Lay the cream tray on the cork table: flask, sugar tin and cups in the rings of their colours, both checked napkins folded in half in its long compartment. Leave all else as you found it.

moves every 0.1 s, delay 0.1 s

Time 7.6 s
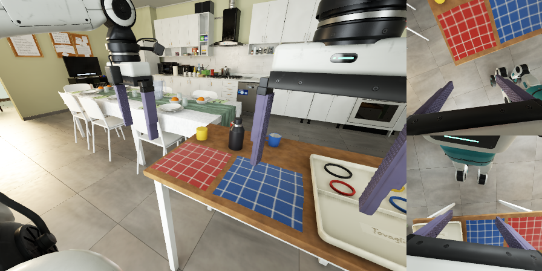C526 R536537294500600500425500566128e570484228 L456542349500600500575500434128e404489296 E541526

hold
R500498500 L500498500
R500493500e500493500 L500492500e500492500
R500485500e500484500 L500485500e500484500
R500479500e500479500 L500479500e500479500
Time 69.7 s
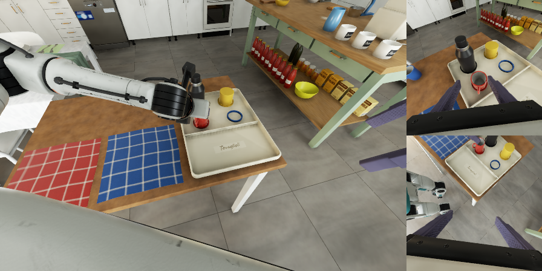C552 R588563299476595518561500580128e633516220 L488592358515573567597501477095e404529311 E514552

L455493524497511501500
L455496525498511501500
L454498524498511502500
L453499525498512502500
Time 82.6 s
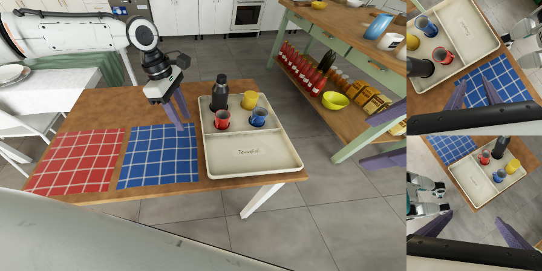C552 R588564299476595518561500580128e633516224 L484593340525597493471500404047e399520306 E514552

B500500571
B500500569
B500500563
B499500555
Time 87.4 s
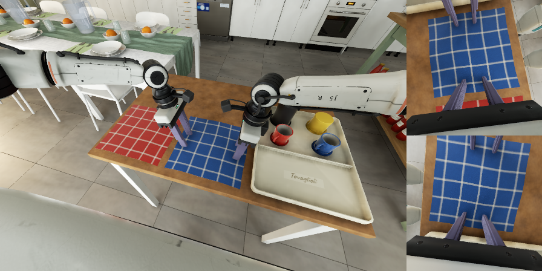C552 R531617327492600503529500596046e593524282 L485616340525597493472500404038e405530311 E514552

R499502500500499500490 L501502500500499500490
R499502500500499500490 L501502500499500500490
R499502500500499500490 L501502500499500500490
R500502500500499500490 L501502500500499500500
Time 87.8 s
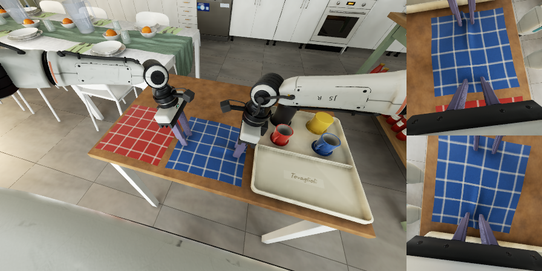C552 R531617327492600502527500596027e592524282 L485616341525597493472500404030e405530311 E514552

R499502500500499500490 L501502499500499500490
R500502500500500500491 L501502499500499500490
R500502500500500501491 L501502499499499500490
R500502500500499500495 L500502500499499500491e502498501
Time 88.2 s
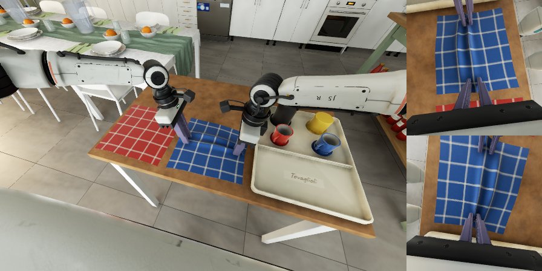C552 R531617327492600503526500596009e592524282 L486616340525597493474500403013e405530311 E514552

L500502500500500500494e500498500
L499502499500500500495e500499500
L499502499
hold
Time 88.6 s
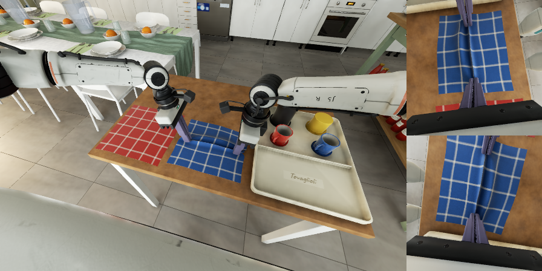C552 R531617327492600503526499597002e592525282 L486617340525597493474500403003e405530312 E514552

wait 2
R500501500 L499501499
R500495500 L499495499
R500488500 L499488500500500501495
R500484499 L500484500
R501486499 L500486500
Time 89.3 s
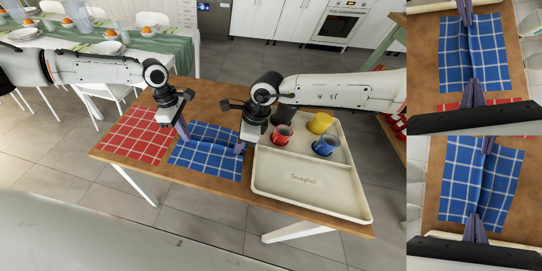C552 R531614327492600503526500597002e593522281 L486614340524597493474500403002e405528311 E514552

R501492500 L500492500
hold
hold
hold
hold
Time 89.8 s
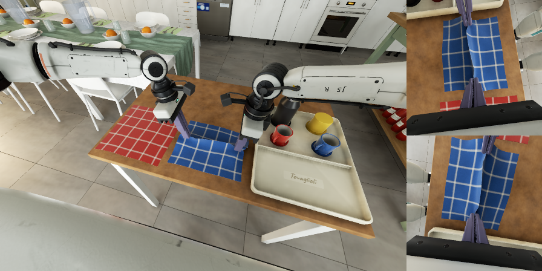C552 R531611327492600503526500597002e593521281 L486611340524597493474500403002e404527311 E514552

R499486500 L500486500
R500471500 L500471500
R501462500 L499461500e497483496
R501459500 L500459500e498482496
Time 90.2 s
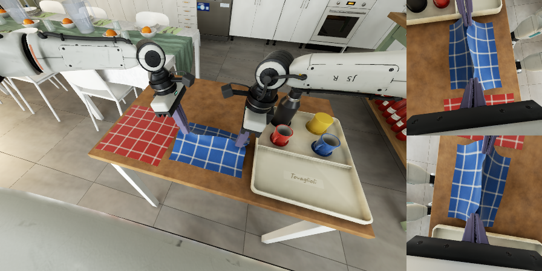C552 R531600327492600503526499597002e594516280 L486599340525597494475500403002e403522310 E514552

R504458499 L504458499e502483498
R509460498 L509460498e504483499
R520466496 L520466496500501498500e512484503
R533473494500500499500 L533472494501501497500
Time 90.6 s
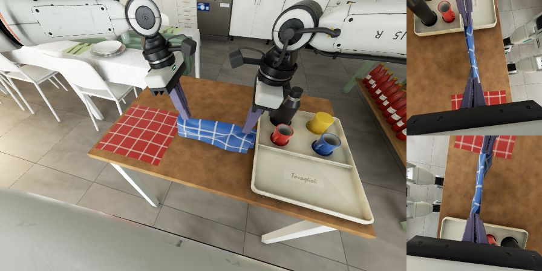C552 R536582326492600503526499597002e598508275 L490582339526596494474501403002e406515310 E514552

R543484491501501498500 L543483491502501497500
R550495489501501497500 L549494490502501496500
R553500489500501497500e530500472 L551499490502501495500e531495509
R552500490500501498500e528501470 L552500490503501495500
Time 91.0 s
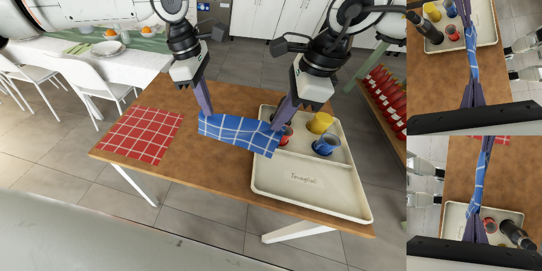C552 R556578321495600505527497596002e611507263 L511577335531595496473504404002e419512314 E514552

R552500489501501498500e526503470 L552499490503501495500
R553501489501501497500 L552500489503501495500
R553501489500501497500 L551500490503501496500
R552500489500501497500 L551500490503501496500
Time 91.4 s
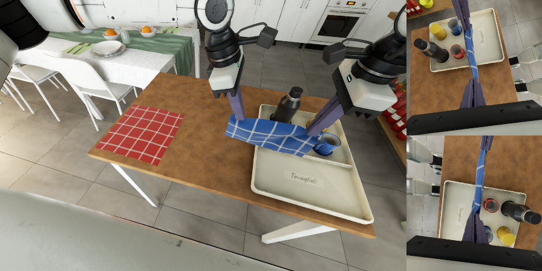C552 R580578317498600506528495596002e622509250 L534577330536593499471510405002e435511317 E514552

R552500489501501497500 L551500490502501495500e538502501
R552501489501501497500 L550501490502501495500e537500498
R547506490500501497500 L546505491503501496500
R540511490500501497500 L539511492503500496500
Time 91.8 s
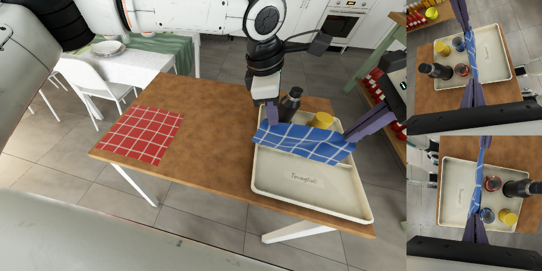C552 R602579312501600507529493595002e629514237 L556578325542591501470515406002e453512317 E514552

R526520492 L524520494
R511526492 L510527494
R501527489e504506490 L500528490500500500500
R496524484 L494525485500500501500e500504501
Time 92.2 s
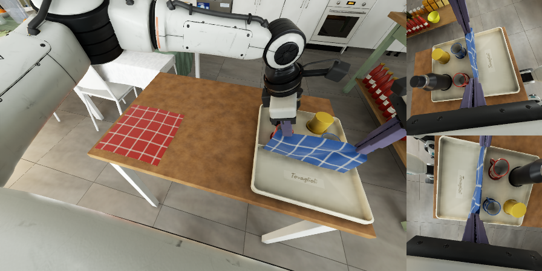C552 R608589308503600507529492595002e632518232 L562588321544590502471516406002e458517316 E514552

R494521481499500500500 L492522482499500502500e501500500
R494520479498500500500 L493521480499500503500e501502500
R494520479497500500500 L493521480499500503500e504504500
R494520479497500501500 L493520479498500503500e503504500
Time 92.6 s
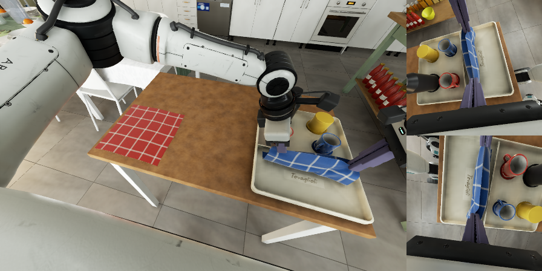C552 R606599299503600505529494595002e633521227 L560597313541591501470514406002e459518317 E514552

R494520479 L493520479498500503500e505502499
R494521478498501500500 L493521479499500503500e506503499
R494520479498500500500 L493520479499500503500
R494520480498500501500 L492520480499500503500
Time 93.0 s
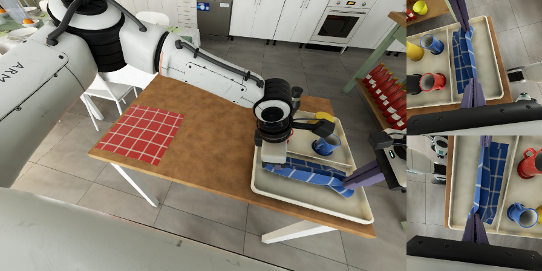C552 R603608290502600502529497596002e634524222 L557606303538593499470511405002e461519316 E514552

R494519480498500501500 L493518481499500503500
R495516483498500500500 L494516483499499503500
R498509490 L497510490
hold
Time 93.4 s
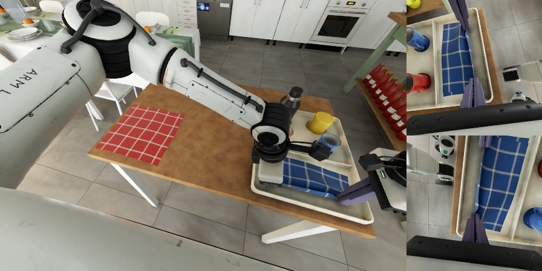C552 R601614283501600500529500596002e635527219 L555613297535594498471509405002e464521316 E514552

hold
hold
R500500500500500501516 L499500501500500500516
hold
hold
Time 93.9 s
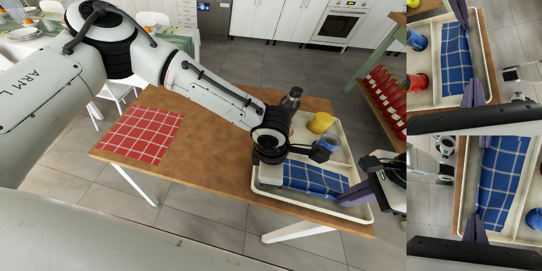C552 R601614283500600500530500596002e635527219 L555613296535594498471509405002e464522316 E514552

hold
hold
hold
hold
hold
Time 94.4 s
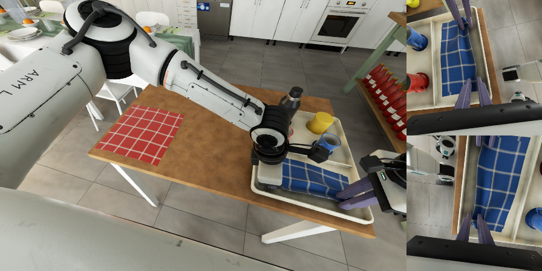C552 R601614283500600500530500596018e635527219 L554613296535594498471509405018e464521316 E514552

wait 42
R500498498 L500497498
R499492494 L498491494
R498488491 L497487491
R497486492 L498485491e499488498
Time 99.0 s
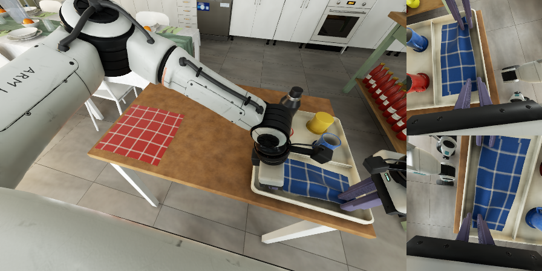C552 R600611280500600500529500596018e635527216 L554610294535594498471509405018e463519316 E514552

R498483495 L499483495e498487498
R499480497 L499480497e496489499
R499483499 L499483499e496490499
R500492500 L500492499
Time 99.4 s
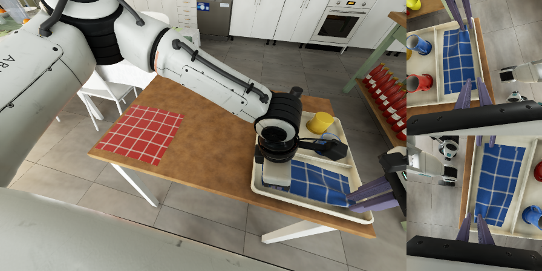C552 R600604279500600500530500596018e635527213 L553603293535594498471509405018e462515315 E514552

hold
hold
hold
R495486502 L496486502
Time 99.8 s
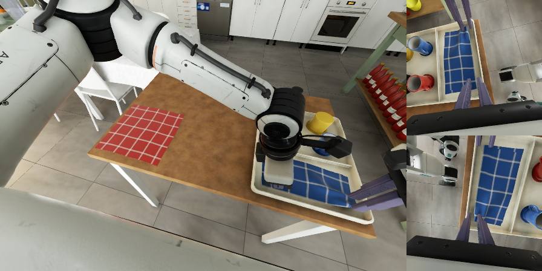C552 R600603279500600500530500596018e635526213 L553602292535594498471509405018e462514315 E514552

R489474505501500502529 L489474506500500500529
R474477513502501504500 L473477513
R459489520502501506500 L459489520499500501500e456496506
R452498524502501507500 L453498524e452499504
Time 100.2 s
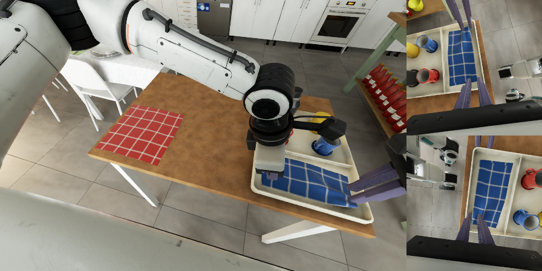C552 R589595284495600502530499595018e634522221 L542593298534594498471508405018e448510317 E514552

R451503524503501508500e492488536 L452503524499500502500e451503502
R452504524503501508500 L452505523e452506499
R452504525503502508500 L451506524499500502500e451508496
R451504525503502509500 L451506524e453507492
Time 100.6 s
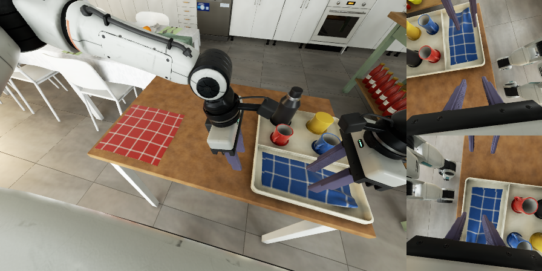C552 R567596295484599506532500595047e630518237 L521595309533594497471507405047e426512316 E514552

R451504524504501509500 L452505524499500502500e455507489
R452504524504501508500 L452504524e457508486
R452504525504501508500 L451505524499500502500e459509484
R451504525504501508500 L452505524e464509483
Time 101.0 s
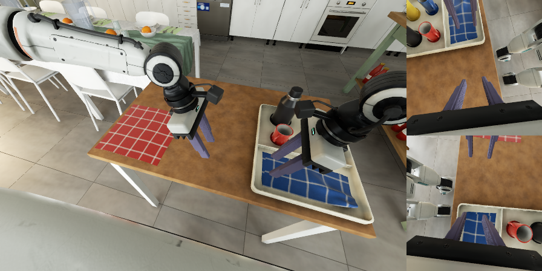C552 R546598305472596511534499594047e623518253 L499597319531595495470505405047e406516310 E514552

R452504525503502508500 L452505524500500502500e467508482
R452504525503502508500 L451505524500500502500
R452504525504501509500 L451505524499500502500
R452504525504501509500 L452505524
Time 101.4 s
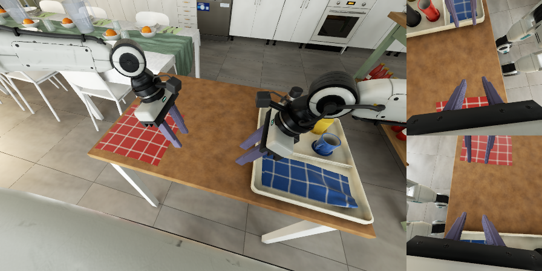C552 R524600316462591515536500593047e612521267 L478599330530595494470504405047e391520301 E514552

R452503525504502508500 L452505524500500502500
R452503525504502508500 L451505524500500502500e484505485
R452503526504501508500 L452505524500500502500e487503487
R453504526504501508500 L452504524500500502500e490502489
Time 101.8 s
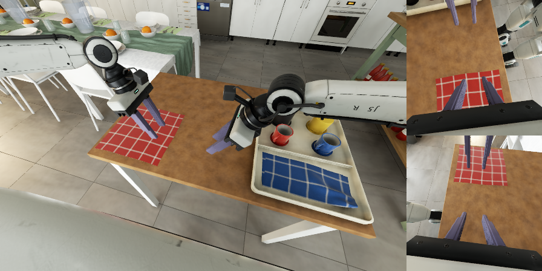C552 R505601325453586519538500593047e603525275 L459601339528596494470503405047e385523295 E514552

R453504525504502508500 L452505524
R453503525504502508500 L452505524499499502500
R453503526504502508500e465512515 L452505524
R453503526504502508500e465514512 L452504524500500502500
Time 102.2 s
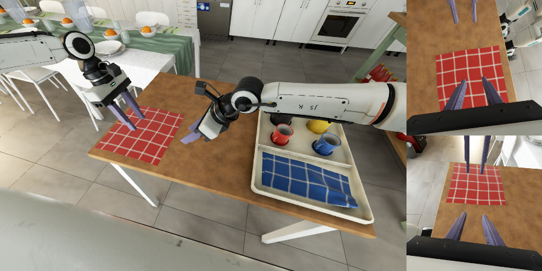C552 R484602336444579524539501592047e589532284 L438603350526596492471501404047e381525292 E514552

R455503524504501507500e464516510 L453505523
R463503520503501506500e469515507 L462504519
R473503516503501505500 L472503514500500502500
R486500510 L485501508
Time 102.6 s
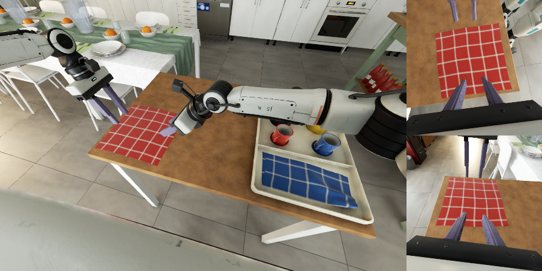C552 R464604345436572528541501591047e571539289 L418605359525597492470500404047e382526293 E514552

hold
hold
hold
hold
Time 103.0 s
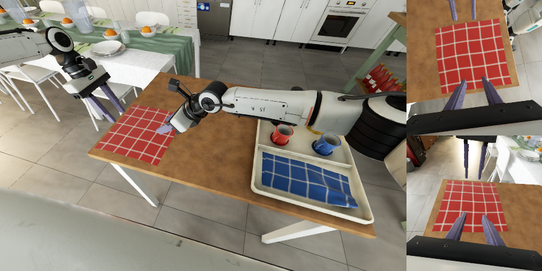C552 R463603346436571529541500591047e570540289 L416605360524597492470500405047e383526293 E514552

hold
R500511501 L500511500
R500522501500501500500 L500521501500499499500
R499523501 L500522501
R500518501 L500518501
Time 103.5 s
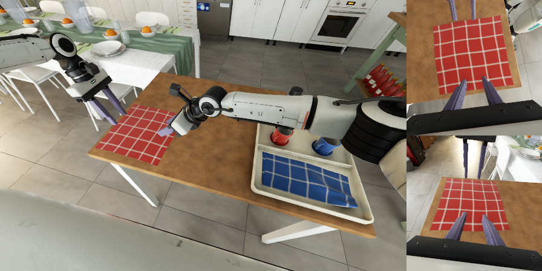C552 R463609346436571529542500591047e569544289 L416611360525597492471500404047e383529294 E514552

R501514500 L500514500
R500512499 L500511500
R500507500 L500506500
R500504500500500500500
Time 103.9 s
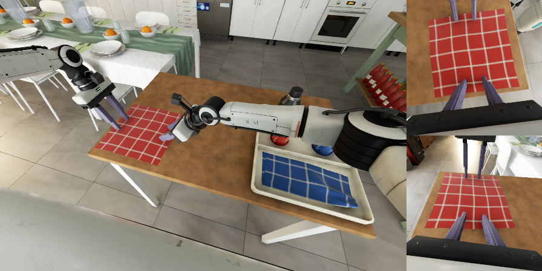C552 R463615347436571530542500591047e568547288 L416616360525597492471500404047e384531295 E514552

hold
hold
R500503500500500500492 L500502500500500500492
R500503500500499500490 L500502500500499500490
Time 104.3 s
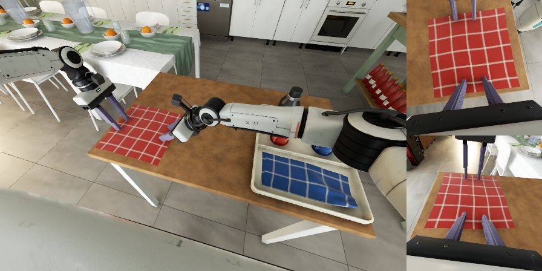C552 R463615347435570530542500591047e568547288 L416616360525597493471500404047e384530295 E514552

R499503500499499499490 L500502500500499500490
R499503500499499499500 L500502500500499500490
L500502500500499500490
R499503500500499500490 L501502500500499500490
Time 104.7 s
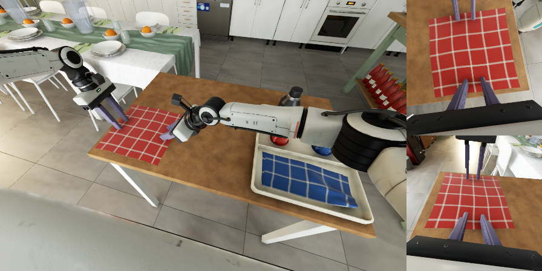C552 R463615347435570529541500591038e568547288 L416616360525597493473500404037e383530295 E514552

R499503500500499500490 L501502500500499500490
R499503500499499500490 L500502500500499499490
L501502500499499499490
R499503500500499499490 L501502500499499500490
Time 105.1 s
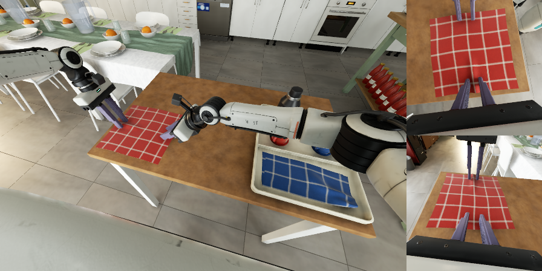C552 R463615347434570528539500592028e568548288 L417616360525597493474500403018e383531295 E514552

R499503499500499499490 L501502501500499500491
R499503499499499500490 L500502500500499500492
R500503500499500500491 L500502500500500500500
R500503501500500499494 L500502500500500500495
